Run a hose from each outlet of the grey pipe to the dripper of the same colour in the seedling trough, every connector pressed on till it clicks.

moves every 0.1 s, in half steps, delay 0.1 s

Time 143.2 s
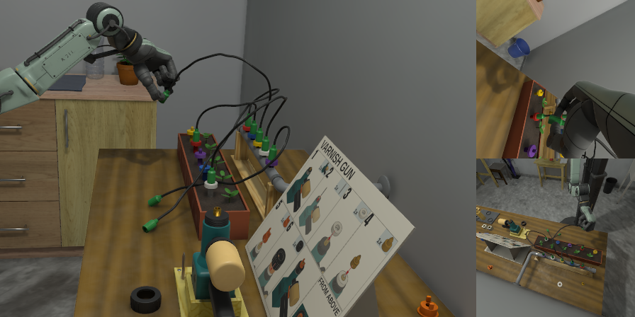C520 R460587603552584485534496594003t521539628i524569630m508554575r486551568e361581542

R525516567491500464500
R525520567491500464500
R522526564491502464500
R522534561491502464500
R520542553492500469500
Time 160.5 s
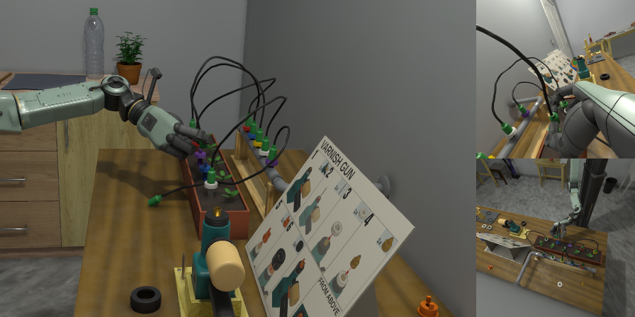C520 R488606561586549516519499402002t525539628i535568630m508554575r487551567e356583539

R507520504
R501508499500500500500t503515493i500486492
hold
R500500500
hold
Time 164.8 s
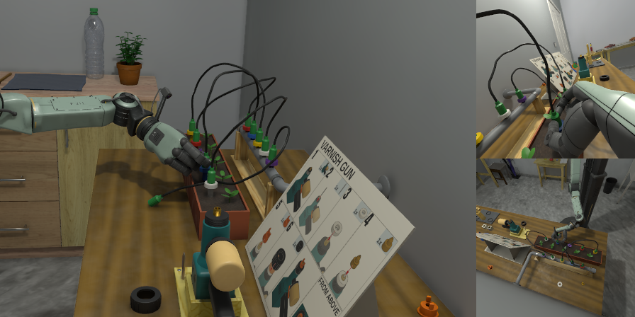C520 R490618563582557508518488402003t526540628i526570630m508554575r487551567e362581543

hold
R500500500500500500500
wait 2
Rt500515493
Rt500510495i501489495
R503502500t500503499i500497499
R503504500497498500500t500499500i500499500
Ri500501500
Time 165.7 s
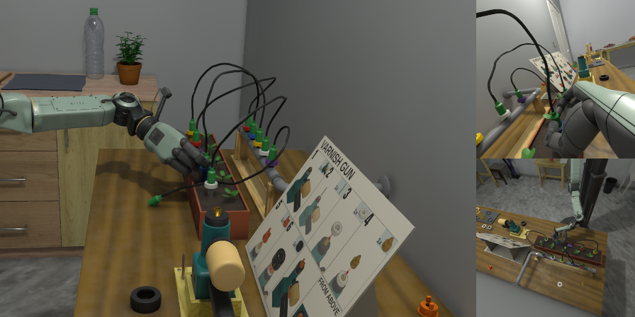C520 R490617563582557508518488402004t526539628i526571630m508554575r487551567e362581543

Rt499499500
Ri500501500
Rt500497501i500503500
Rt499493501i499509500m500499505r500499504
Rt497492502i498510500m500498508r500499506
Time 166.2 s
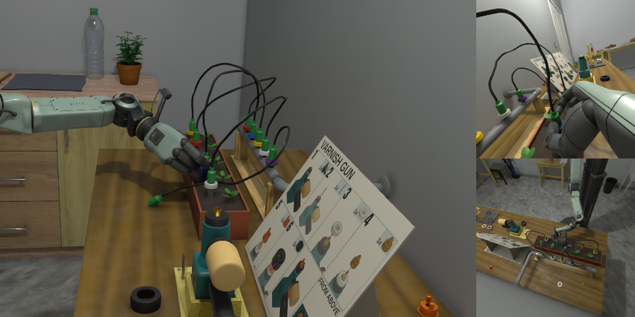C520 R490618563581557508519487403009t526536628i526574630m508554575r487551567e362581543

Rt497497500i497506500m500498509r500499506
Rm500500507r500499507
Rt499502499i499499500m500501506r500499506
R497498500r500499505
R482492498
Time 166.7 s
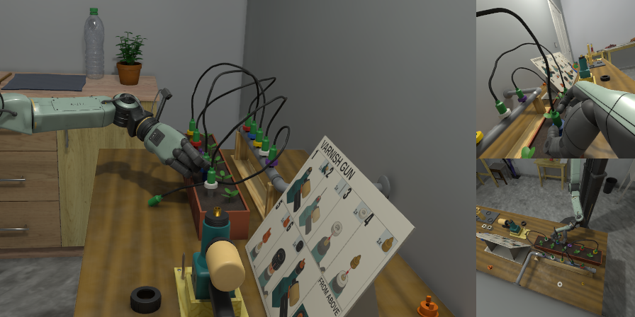C520 R490618563582557508519487403016t523532628i523581630m508552588r487549578e362581543

R462486495m500500501
R442476491501502501500
R432466490501506504500
R441464487502512514500
R455468487505518526500
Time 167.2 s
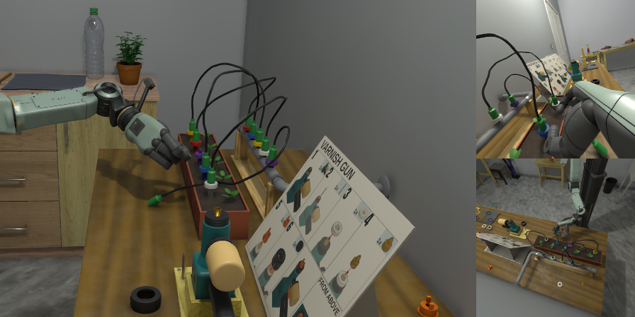C520 R476612561580560506516489402015t523532628i523581630m508552589r487549579e353583538

R459476486508520531500
R459486486509518533500
R459500483509516533500
R462514483509514533500
R471528486510512534500
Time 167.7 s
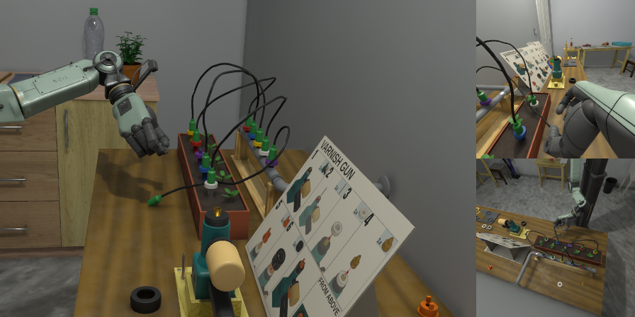C520 R464609556560580501502499400015t523532628i523581630m508552589r487549579e355583539

R479540489512510536500
R487546493512508536500
R490546495512504536500
R494546497513502534500
R499548496515502533500
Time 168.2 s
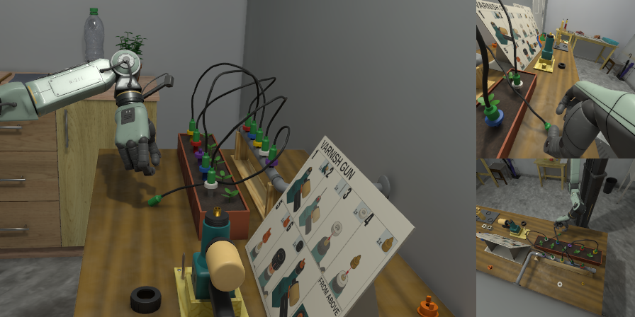C520 R458621554531595507493510401015t523532628i523581630m508552589r487549579e362581541

R506548497512500527500
R507548499509500521500
R506542500
R506530500
R503514500
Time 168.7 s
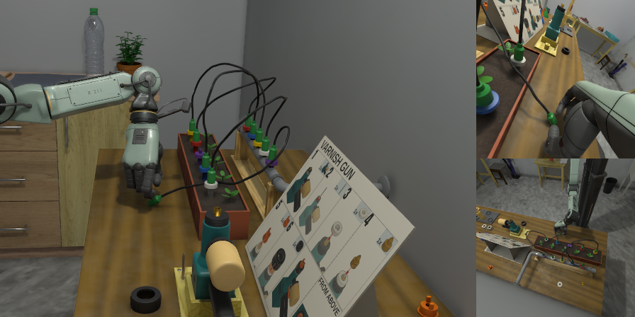C520 R458634554513598516490517402015t523532628i523581630m508552589r487549579e370579542

hold
R500500500
hold
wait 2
R500506497489508497500
R502514493476516492500
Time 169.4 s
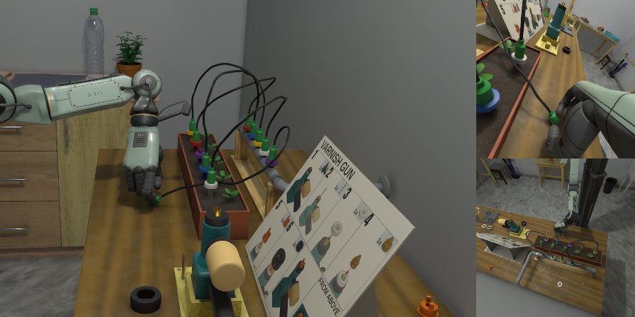C520 R458635554513598515490517402015t523532628i523581630m508552589r487549579e370579543

R502516493473518489500
R502514493475518491500
R500514494485512495500
R502514496
R502510496
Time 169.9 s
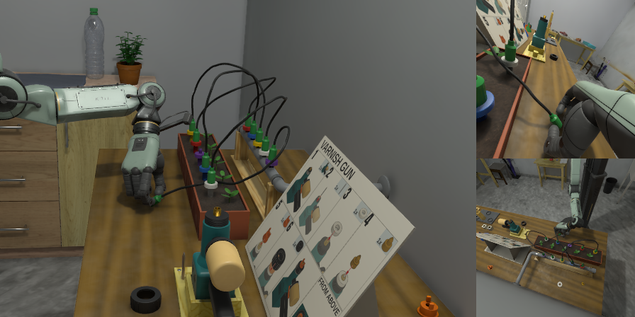C520 R459639552520598493476498403015t523532628i523581630m508552589r487549579e374577547

hold
hold
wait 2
Rt499503500i500497500
Rt500505500i501496500
Ri501496500
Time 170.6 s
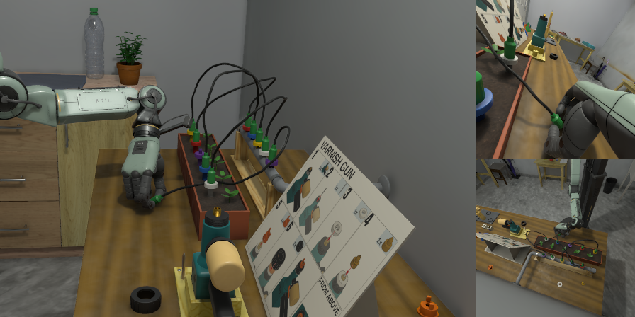C520 R459641551521598493476498403015t522533628i523580630m508552589r487549579e375577547

Ri500496500
Ri500496500
Rt500501500i500496500
Rt500502500i501496500
Rt500503500i501496500
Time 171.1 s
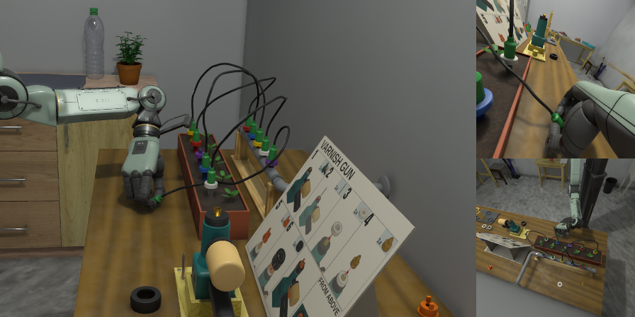C520 R459641551521598493476498403007t522537628i524574630m508552589r487549579e375577547

Rt500501499i500498499
Rt501507496i501493496m500500497r500500497
Rt501513493i502488493m500500496
Rt502514493i503487493r500500496
Rt502515494i503486494m500500496r500500497
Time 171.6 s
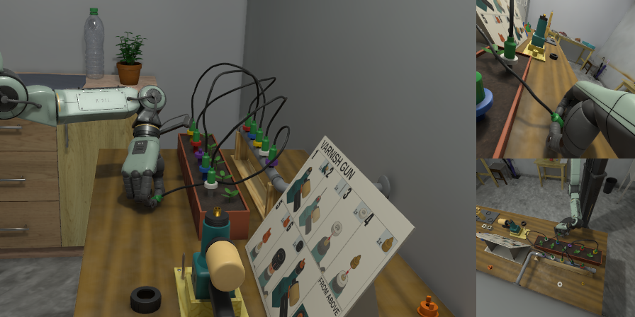C520 R459641551521598493476498403003t523539627i524571629m508553587r487549577e375577547

Rm500500496r500500497
Rm500500496r500500497
Ri501486493m500500496r500501497
hold
Rm500500496r500501497
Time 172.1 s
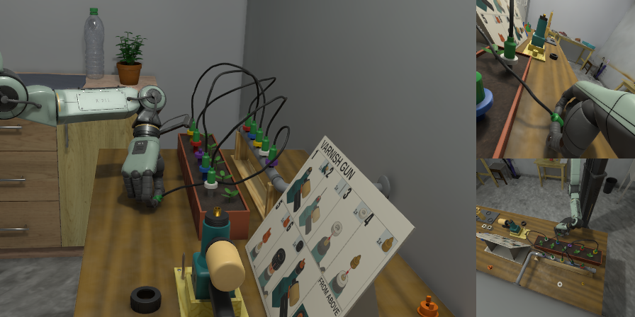C520 R459641551521598493476498403002t522540628i527570630m508553581r487549572e375577547

hold
Rm500501497r500501497
R500498500
R500496500
R500494500
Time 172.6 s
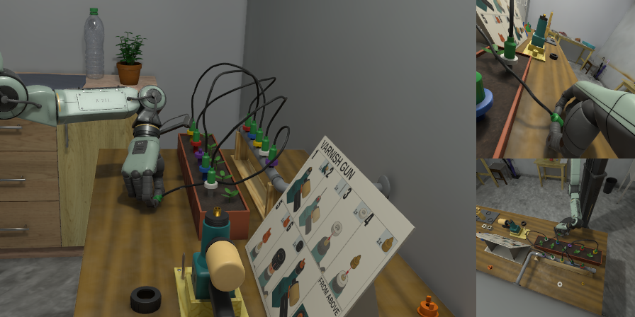C520 R459641551521598493476498403003t522540628i527570630m508553576r487551568e375577547

R499490501
R499482501499500499500
R501470501
R503456503500496494500
R504446507503490486500
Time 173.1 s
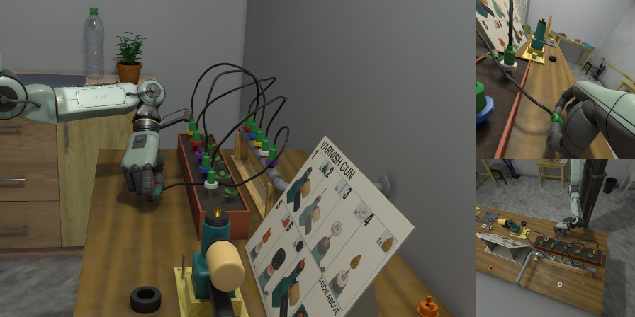C520 R459636551521597492476497403003t522540628i527570630m508554576r487551568e374577547

R504444510503486480500
R505446514505482476500t504515493i500486492r500501499
R508448517505480473500
R509448519504480472500
R512450522505480470500t502515493i503487493
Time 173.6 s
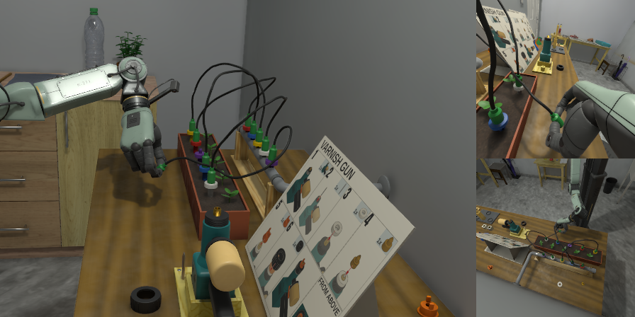C520 R462621555540592500490504401003t524540628i524570630m508554576r487552567e364581543

R513454523505480470500
R513456526505478470500
R516458529505478470500
R520466533505480470500
R523474536505480470500
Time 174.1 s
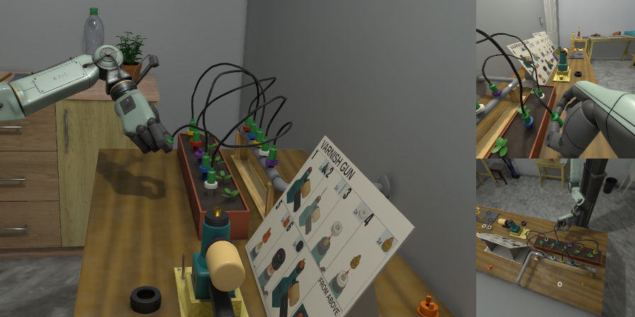C520 R467607563562577514513508401003t524540628i526570630m508554576r487552567e354583539

R526482539505480470500
R527492540505480470500
R528498542505480470500
R528502542506480472500
R528506542505480473500
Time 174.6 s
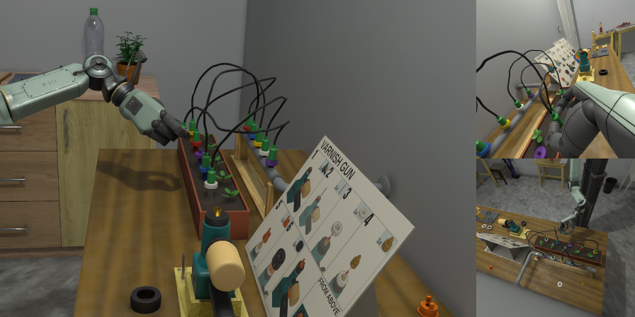C520 R475602574576557530533506406003t524540628i526570630m508554576r487552567e350584536

R528510542504478472500
R527520540505480476500
R527532538505486482500
R525534529503492489500
R517532515
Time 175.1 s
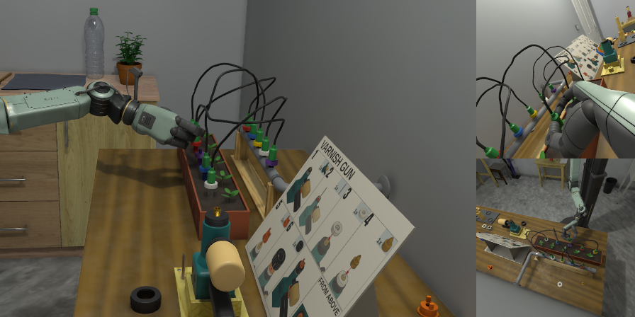C520 R483605587580537546550500413003t524540628i526570630m508554576r487552567e350583536

R507522504
R501512499
hold
hold
hold
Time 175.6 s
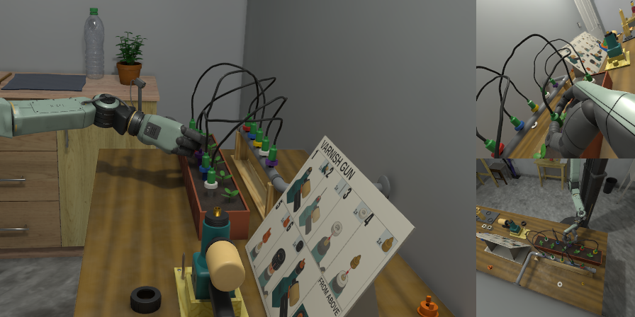C520 R485610589580536548551500414003t524540628i526570630m508554576r487552567e353583538

hold
R500502500497500503500
R500504500493500507500
R500506500490500510500
R500508500490500512500
